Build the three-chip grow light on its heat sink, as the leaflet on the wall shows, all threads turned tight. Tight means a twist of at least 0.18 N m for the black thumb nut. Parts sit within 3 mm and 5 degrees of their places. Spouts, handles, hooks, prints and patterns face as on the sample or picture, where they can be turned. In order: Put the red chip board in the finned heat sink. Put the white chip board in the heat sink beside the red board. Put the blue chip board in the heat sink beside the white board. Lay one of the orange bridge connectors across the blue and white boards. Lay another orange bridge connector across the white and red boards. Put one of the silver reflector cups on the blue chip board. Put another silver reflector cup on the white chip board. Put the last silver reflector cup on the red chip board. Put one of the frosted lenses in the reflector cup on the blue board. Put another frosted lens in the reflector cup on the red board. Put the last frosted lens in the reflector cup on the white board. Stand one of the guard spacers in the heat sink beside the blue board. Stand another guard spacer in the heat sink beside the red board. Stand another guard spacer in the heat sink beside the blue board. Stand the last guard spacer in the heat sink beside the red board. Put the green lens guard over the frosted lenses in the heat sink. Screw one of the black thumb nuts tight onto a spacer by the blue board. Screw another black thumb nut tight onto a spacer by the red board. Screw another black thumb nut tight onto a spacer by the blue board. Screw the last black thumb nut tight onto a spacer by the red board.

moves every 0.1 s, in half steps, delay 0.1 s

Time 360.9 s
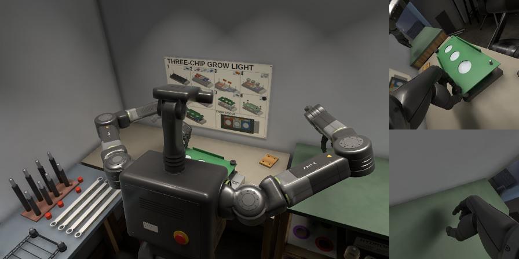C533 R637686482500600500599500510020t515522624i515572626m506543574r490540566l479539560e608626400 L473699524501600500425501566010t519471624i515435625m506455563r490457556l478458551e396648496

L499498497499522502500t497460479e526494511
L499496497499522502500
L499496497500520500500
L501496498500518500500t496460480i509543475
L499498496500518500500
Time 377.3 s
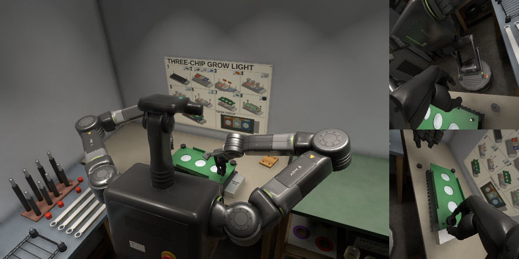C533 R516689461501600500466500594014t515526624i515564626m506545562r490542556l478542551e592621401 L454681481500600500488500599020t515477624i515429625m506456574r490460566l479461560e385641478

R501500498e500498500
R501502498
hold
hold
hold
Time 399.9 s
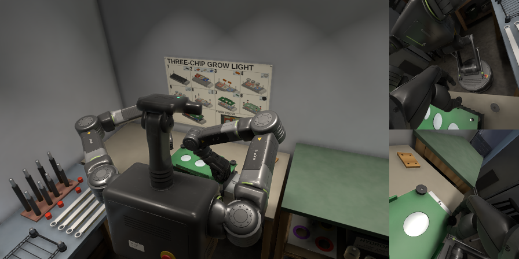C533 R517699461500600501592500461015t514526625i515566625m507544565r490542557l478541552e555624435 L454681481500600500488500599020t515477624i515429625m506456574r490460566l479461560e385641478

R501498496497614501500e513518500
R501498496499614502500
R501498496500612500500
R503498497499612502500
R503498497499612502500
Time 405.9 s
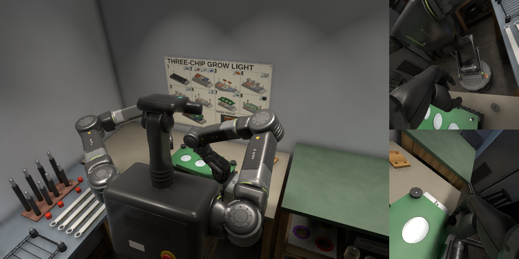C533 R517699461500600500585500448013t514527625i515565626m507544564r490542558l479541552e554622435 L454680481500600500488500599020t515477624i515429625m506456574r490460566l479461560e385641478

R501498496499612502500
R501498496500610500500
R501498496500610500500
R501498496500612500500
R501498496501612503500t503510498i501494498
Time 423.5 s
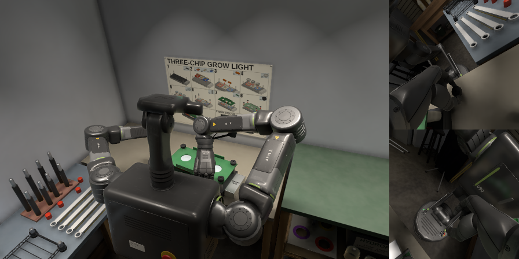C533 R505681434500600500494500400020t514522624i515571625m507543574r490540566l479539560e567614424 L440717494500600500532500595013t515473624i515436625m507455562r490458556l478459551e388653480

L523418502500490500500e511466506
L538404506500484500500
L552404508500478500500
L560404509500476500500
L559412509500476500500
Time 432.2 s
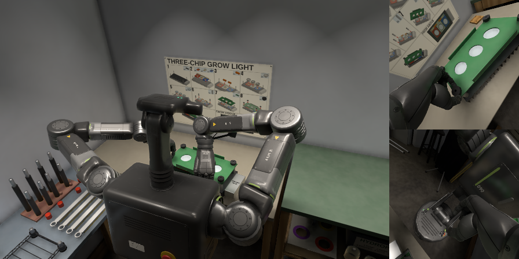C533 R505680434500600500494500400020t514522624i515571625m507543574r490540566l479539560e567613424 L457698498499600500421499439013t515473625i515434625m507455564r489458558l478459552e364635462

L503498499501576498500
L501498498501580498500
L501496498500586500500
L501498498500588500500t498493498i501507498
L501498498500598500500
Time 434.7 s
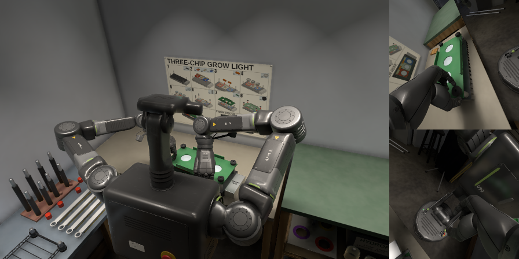C533 R505681433500600500494500400020t514522624i515571625m507543574r490540566l479539560e568614424 L457699498500600500400500507019t515477625i515430625m506456572r490461562l478461556e368640467

L503496499500416500500m500500501r500500502
L501498496500420500500m500500501l500500502
Re499502502 L501498498500420500500r500499501e495508496
L500498500502418501500r500499501l501500501
L500498500502414501500r500499501
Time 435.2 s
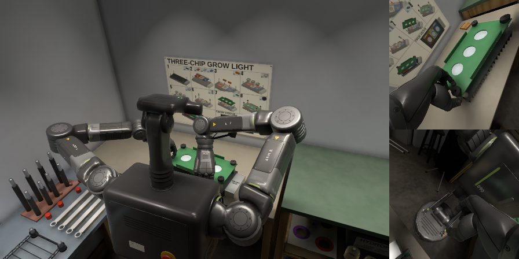C533 R505681434500600500494500400020t514522624i515571625m507543574r490540566l479539560e568614424 L457698498500600499419499441019t515477625i515429625m506457574r490460565l478461559e363638462

L502496501502408501500
L503496499500400500500r500500501
L503498499500392500500e578476560
L501498498500390500500
L500496500502388501500e610476559
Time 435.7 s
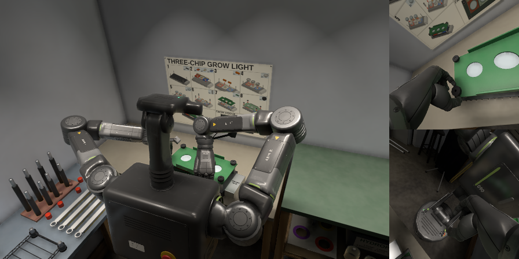C533 R505681434500600500494500400020t514522624i515571625m507543574r490540566l479539560e568614424 L457699498500600499489499401019t515477625i515429625m506457574r490460566l479461559e374636471

L499496497501386503500
L499498497499386502500e606478541
L499500496497388501500t500497500i499502500e601460526
L499498496499390502500t500494500i499505500e593448515
Re500500500 L499496496499394502500t500494500i500505500e583452505
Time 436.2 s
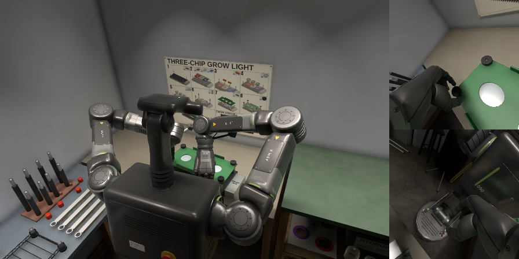C533 R505681434500600500494500400020t514522624i515571625m507543574r490540566l479539560e567614424 L457699498501600500575499434017t515476625i515430625m506457574r490460566l479461559e399630482

L501494498499426502500t501499500i501506500
L500496500500466500500i501506500
Lt502496499i500503499
Lt502490498i501506498m500500498r500500498l500500499
Lt502488498m500500497r500500497l500500497
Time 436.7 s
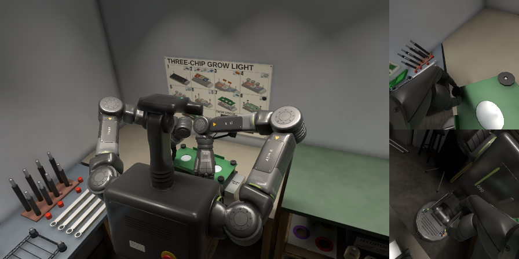C533 R505681434500600500494500400020t514522624i515571625m507543574r490540566l479539560e567614424 L457698498500600500596500471014t514475625i515435626m506457574r490460566l479461559e409624483

L501498498500520500500m500500497
L500498500500558500500t502490498m500500497r500500497e477490492
L500498500500592500500i500507498m500500497r500500497l500500498
L500498500500608500500t501491498m500500497l500499498e435490480
L500498500500612500500m500500497r500500497l501499498
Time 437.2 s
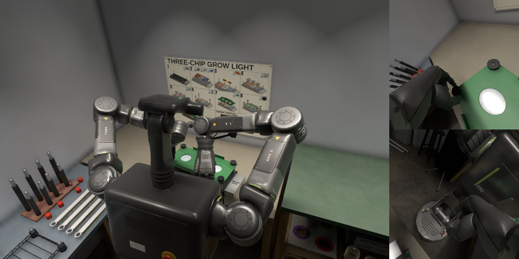C533 R505681433500600500494500400020t514522624i515571625m507543574r490540566l479539560e567614424 L457698498500600500575500434012t515473625i515435625m506456569r490460561l479461555e405622481

L500498500500612500500m500500497l500499498e404506467
L503498499500610500500e392530463
L503498499501610498500m500499498r500499499l500499498
L501498498501608498500
L501498498503604499500
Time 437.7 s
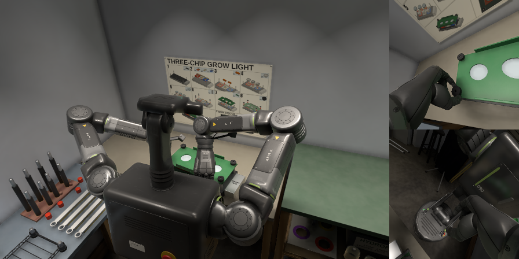C533 R505681434500600500494500400020t514522624i515571625m507543574r490540566l479539560e567614424 L457699498500600499489499401013t515473625i515435625m506456565r491460559l479459553e381627473

L501498496502600501500t499491498m500500499r499499499
L503498497500592500500
L501498498498584499500e468508471
L501498498499580497500
L503496499501578498500e491522497
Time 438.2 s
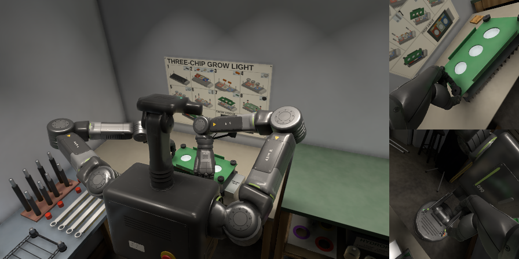C533 R505681434500600500494500400020t514522624i515571625m507543574r490540566l479539560e568614424 L457699498499600499421499439012t514472625i515434625m506456564r490459558l479459552e365634462

L503498499501576498500e497534508
L501498498500578500500e510534514
L501498496502584501500
L501498496502590501500
L501498496500598500500
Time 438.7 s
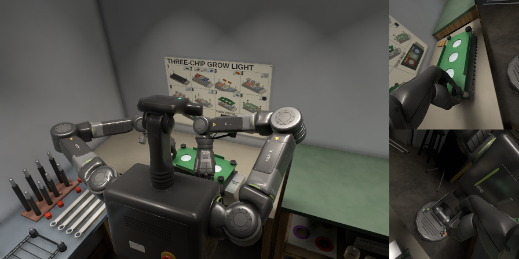C533 R505681434500600500494500400020t514522624i515571625m507543574r490540566l479539560e568614424 L457699498500600500400500502012t514473625i515434625m506456564r490459558l479459552e365640464

L501498496500608500500
L501498496500612500500e579502557
L501498496500612500500t498492498r500499499
L499498496499612502500e592496551
L499498496499612502500
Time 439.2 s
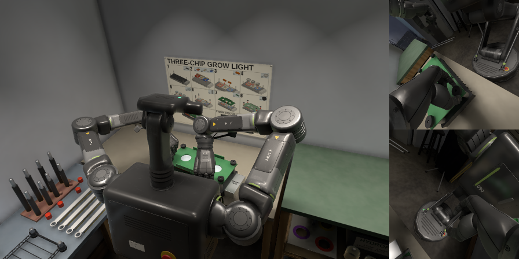C533 R505681434500600500494500400020t514522624i515571625m507543574r490540566l479539560e568613424 L457699498501600500440500580012t514473625i515434625m506456564r490458557l479459552e381641476

L499498496501612503500e589494537
L499498496501604503500t500494499i501506499
L499496496501572503500t500498500i500502500
L501498496501528503500t500501500i500499500
L501498498501468503500i500498500e483498494
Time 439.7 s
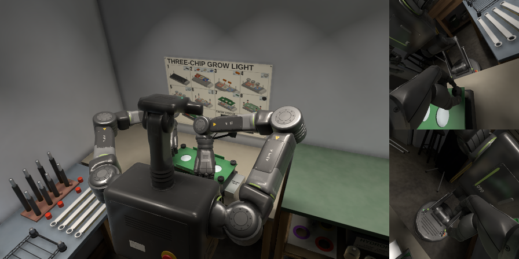C533 R505681434500600500494500400020t514522624i515571625m507543574r490540566l479539560e568614424 L457698498501600499514500599014t514474625i515434625m506456564r490458557l479459552e399641484

L501498498502420501500t499501500i500498500
L499498497500394500500t499502500i500497500e425500473
L499498497500390500500t500503500i500497500
L501498498500390500500i500498500
L503498499500388500500t501501500m500501503r500500502l500501502e412498449
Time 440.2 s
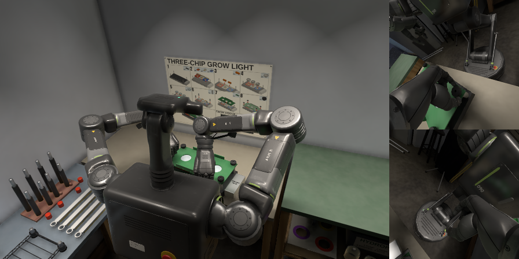C533 R505681434500600500494500400020t514522624i515571625m507543574r490540566l479539560e567614424 L457699498500600500446500584019t513477625i515430625m506456564r490458557l479459552e387641479

L501498498500388500500t502500500m500500506l501502503
L500496500502388501500m500500506r500502506l500502505
L501498498502398501500m500500506r500500504
L503496499501406498500m500501504r500499504l500500504e455492460
L503496499501412498500m500500502r500500502
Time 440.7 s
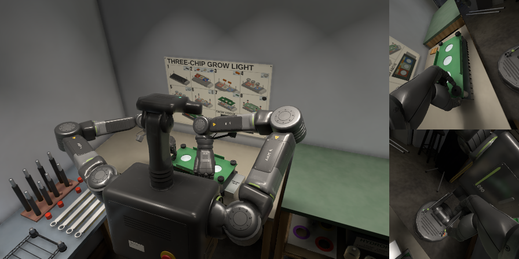C533 R505681433500600500494500400020t514522624i515571625m507543574r490540566l479539560e567613424 L457699498499600500400499507019t514478625i515430625m506457572r490459563l478461557e368640467

L501496498501416498500m500500502r500500502
L501496496500420500500r500501501l500500501
L501498496500420500500r500501501
Re499502502 L501498498500416500500r500501501e507508509
L500498500500412500500
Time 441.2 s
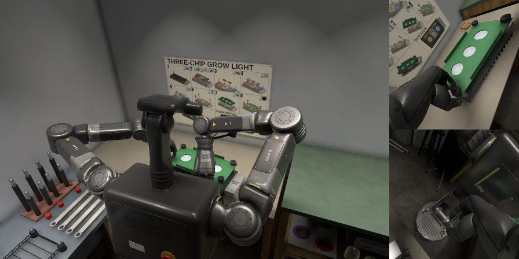C533 R505681434500600500494500400020t514522624i515571625m507543574r490540566l479539560e568614424 L457699498500600500420500440019t514478625i515430625m506457574r490459565l478461559e363639462

L500498500500406500500
L502496501502398501500
L502496501502392501500
L503498499500390500500e598472564
L500498500499388502500
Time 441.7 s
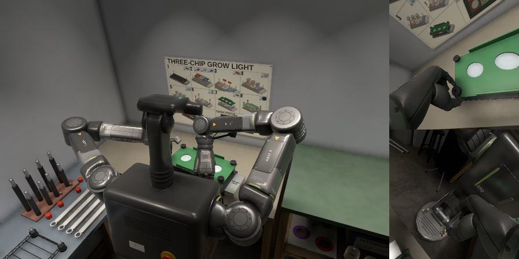C533 R505681434500600500494500400020t514522624i515571625m507543574r490540566l479539560e568614424 L457699498501600500491500400019t514478625i515430625m506457574r490460566l478461559e374638471

L499498497499386502500
L499498496499386502500e609474540
L499498496499388502500t501495499i500503500e606446524
L499496497499390504500t501493499i500505500e598432512
L499496497499396502500i500505500e583442500
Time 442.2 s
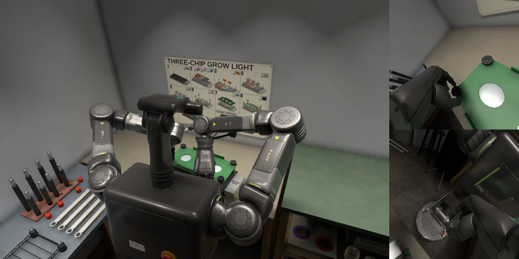C533 R505681434500600500494500400020t514522624i515571625m507543574r490540566l479539560e567614424 L457699498501600500577500436016t515476625i515431625m507457574r490460566l478461559e399630482

L501496498500430500500t501500500i500505500
L501496498500468500500t501501500i500506500e522480497
Lt501496499i500505499
Lt501491498i501507498m500500497r500500497l501500498
hold
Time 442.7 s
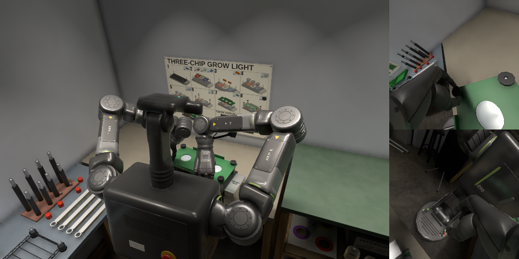C533 R505681434500600500494500400020t514522624i515571625m507543574r490540566l479539560e567613424 L457699498500600500596500471014t514475624i515435626m507457574r490460565l478461559e410622482

Lt501490498i501507498m500500497r500500497l501499497
L501498498500508500500m500500497r500500497
L501498498500542500500m500500497l500500498
L500498500500580500500i501508498m500500497r500500497l500500498
L500496500500604500500
